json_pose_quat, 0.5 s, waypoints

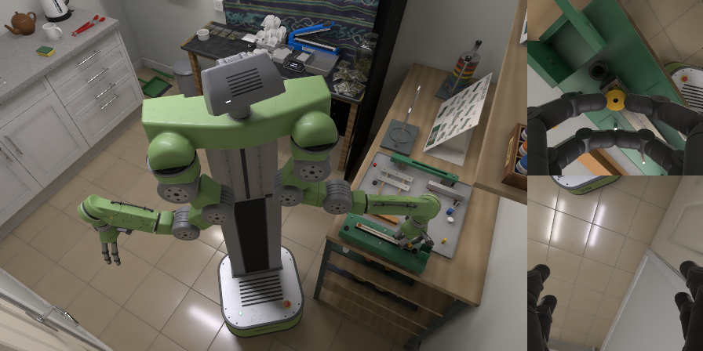R 21 -514 143, 0 0 -100, 95 -31 0, 126, tips 18 -74 147, 18 74 147, -18 74 147, -18 -74 147. L 189 588 80, 1 0 -100, 19 -98 0, 14, tips 18 15 131, 18 -15 130, -18 -6 126, -18 7 126. Base. Camera 730 -35 1341, -61 8 -79, 17 98 -4
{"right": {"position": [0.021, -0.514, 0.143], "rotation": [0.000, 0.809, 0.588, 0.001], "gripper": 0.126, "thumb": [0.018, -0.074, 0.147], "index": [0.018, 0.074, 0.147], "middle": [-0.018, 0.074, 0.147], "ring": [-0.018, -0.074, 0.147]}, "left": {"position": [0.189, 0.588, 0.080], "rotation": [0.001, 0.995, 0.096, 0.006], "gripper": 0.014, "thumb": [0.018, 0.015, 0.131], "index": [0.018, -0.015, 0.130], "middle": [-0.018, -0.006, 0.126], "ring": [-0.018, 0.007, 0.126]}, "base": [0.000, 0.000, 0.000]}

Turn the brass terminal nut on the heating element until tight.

{"left": {"position": [0.192, 0.579, 0.077], "rotation": [0.001, 0.941, 0.338, 0.003], "gripper": 0.022, "thumb": [0.018, 0.020, 0.130], "index": [0.018, -0.020, 0.130], "middle": [-0.018, -0.010, 0.126], "ring": [-0.018, 0.011, 0.126]}}
